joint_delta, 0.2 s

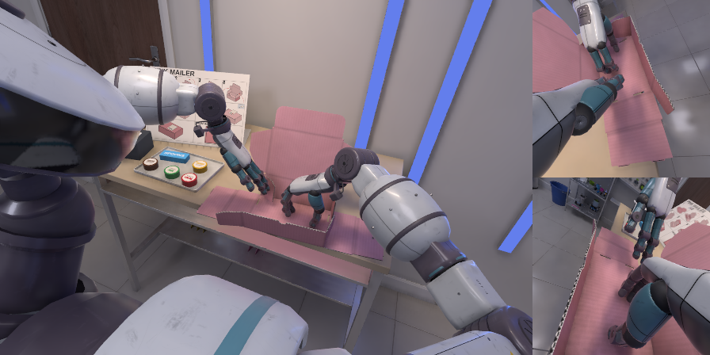R joints 88 43 -57 100 86 -70 -31, 723 -99 823, 0 1 -100, 22 98 1, 59, tips 22 19 153, 30 98 155, 6 98 154. L joints 127 46 -99 104 94 -67 -12, 700 145 884, -11 33 -94, -34 88 35, 35, tips 72 -128 91, 38 -178 119, 6 -189 126. Torso joints 357. Base. Camera 43 -249 1445, 76 30 -58, 39 -92 4

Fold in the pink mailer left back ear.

R487502502496503516488497t501502500i500499499 L497467494488481490571501t500500500i500500500m500499498 T499 B500500500
